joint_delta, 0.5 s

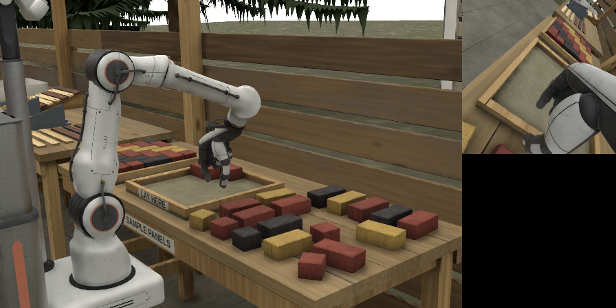R joints 4 4 108 13 90 -136, 497 105 110, 2 1 -100, -4 100 1, 34, tips 22 27 176, 22 105 178, 9 62 105, -14 57 93, -31 55 84. Torso joints 352. Base. Camera -466 -1337 630, 56 79 -25, 81 -59 -3

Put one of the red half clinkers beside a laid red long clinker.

R644454555410603347504t499498500i499503500m501500500r500500501l501500501 B500500500
